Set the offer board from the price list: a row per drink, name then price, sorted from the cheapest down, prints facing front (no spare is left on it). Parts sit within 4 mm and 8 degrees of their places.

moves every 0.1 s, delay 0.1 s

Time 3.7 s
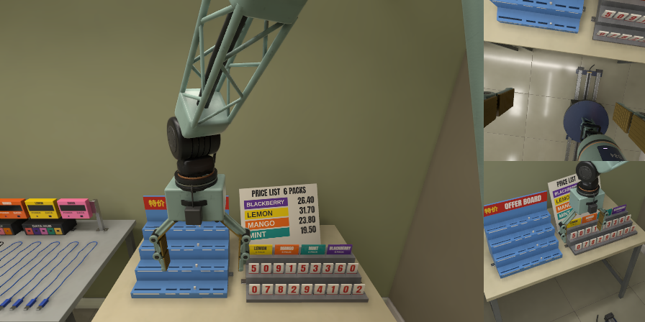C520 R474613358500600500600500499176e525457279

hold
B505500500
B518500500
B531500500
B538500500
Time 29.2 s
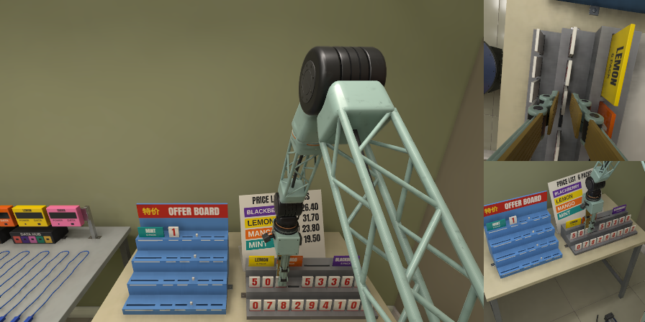C520 R539689419500600500500500600024e543503359

R500500499500500500476
hold
R500500500
hold
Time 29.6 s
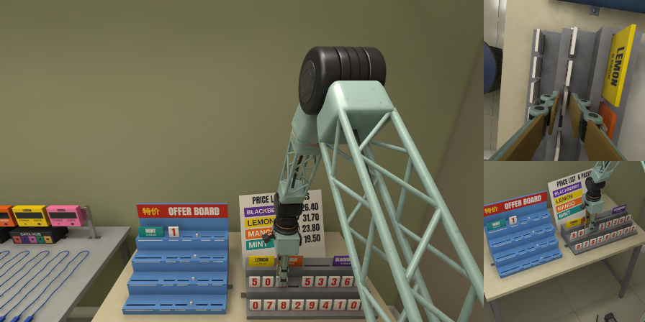C520 R539689419500600500500500600008e543503359

hold
hold
hold
hold
R500492500
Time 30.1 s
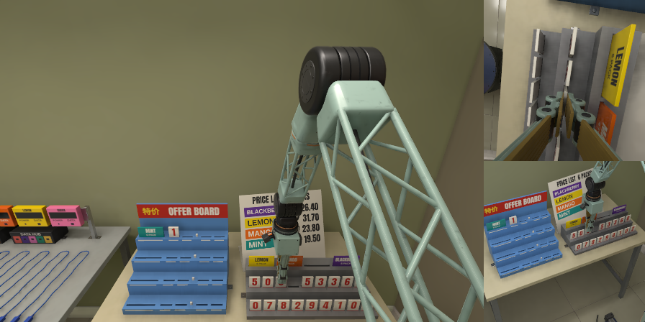C520 R539689419500600500500500600004e543503359

R500482500
R500468500
R500458500
R499450500
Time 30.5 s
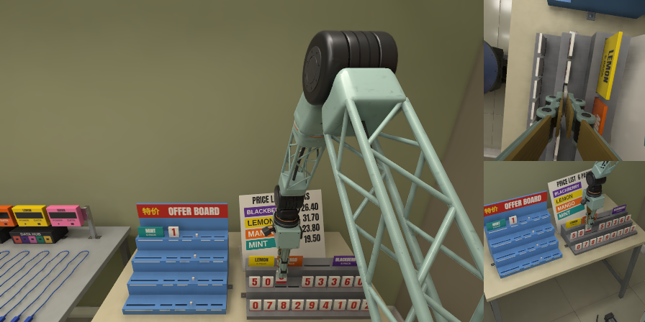C520 R539676419500600501500499600004e543495351

R497446501
R493446502
R487448504
R478453507
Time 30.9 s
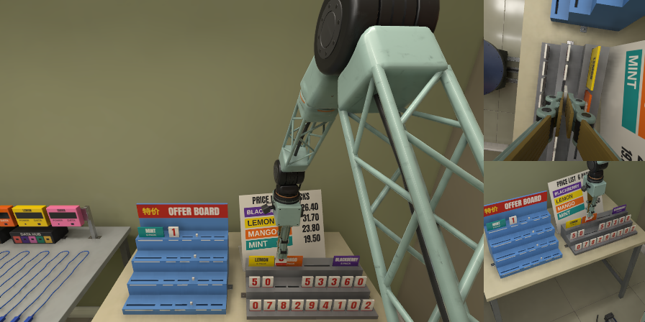C520 R536653420500600501500499600004e542483337

R468459510
R458470513
R452482515
R448493516
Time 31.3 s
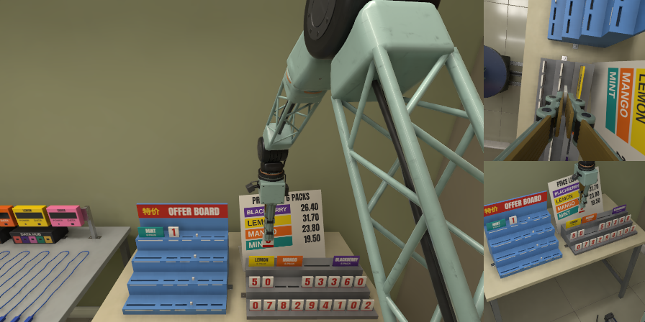C520 R519638425501600500501500600004e534481333

R446499517
R446501517
R446502516
R446501516
